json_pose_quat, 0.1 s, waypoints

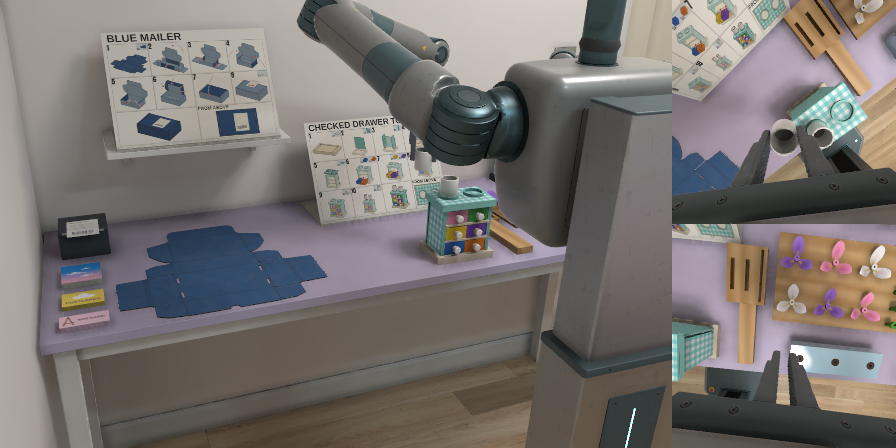R 569 -323 216, 0 0 -100, 0 -100 0, 14. L 585 45 255, 0 0 -100, -51 -86 0, 43. Base. Camera -884 783 762, 87 -30 -39, -32 -95 1
{"right": {"position": [0.569, -0.323, 0.216], "rotation": [0.001, -1.000, 0.001, -0.002], "gripper": 0.014}, "left": {"position": [0.585, 0.045, 0.255], "rotation": [0.000, 0.965, -0.263, 0.000], "gripper": 0.043}, "base": [0.000, 0.000, 0.000]}

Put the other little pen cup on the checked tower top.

{"right": {"position": [0.569, -0.323, 0.217], "rotation": [0.003, -1.000, 0.001, 0.001], "gripper": 0.015}, "left": {"position": [0.557, -0.038, 0.277], "rotation": [-0.001, 0.965, -0.263, -0.001], "gripper": 0.036}, "base": [0.000, 0.001, 0.000]}
